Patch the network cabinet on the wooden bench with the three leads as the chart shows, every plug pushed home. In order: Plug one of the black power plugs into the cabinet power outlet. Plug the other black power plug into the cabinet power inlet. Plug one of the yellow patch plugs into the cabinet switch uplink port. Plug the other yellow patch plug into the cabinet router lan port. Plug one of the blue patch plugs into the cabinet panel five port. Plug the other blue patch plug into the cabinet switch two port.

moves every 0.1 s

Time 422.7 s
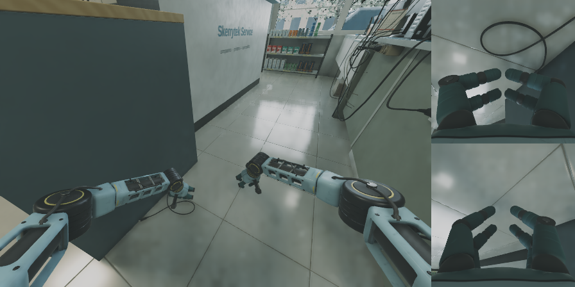C537 R535651370492594533403500476023t519480631i519519631m481519631r481481631e579571291 L455667363504595532401500514004t519510609i519490609m481490609r481510609e412578291

R500523499e501527500 L500523500e499527500
R500519499e502523500 L500519500e498523500
R500514500e501518500 L500513500e499517500
R500508500 L500509500
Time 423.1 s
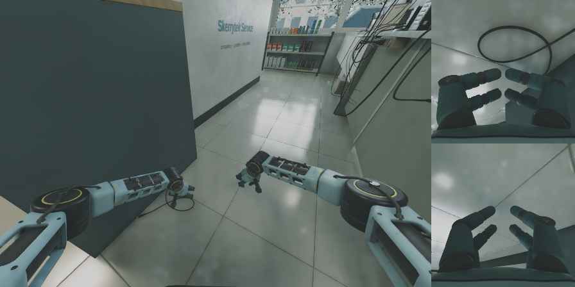C537 R535649370492594533403500476023t519480631i519519631m481519631r481481631e580571291 L455665363504595532401500514004t519510609i519490609m481490609r481510609e411578291

L500504500
hold
hold
hold
L500504499
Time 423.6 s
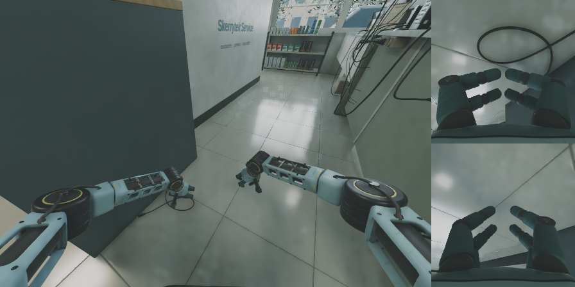C537 R535649370492594533403500476023t519480631i519519631m481519631r481481631e580572291 L455666363504595532401500514004t519510609i519490609m481490609r481510609e411579291

L500509499501500500500
L500517499
L501522499502500499500
L501525500502500499500
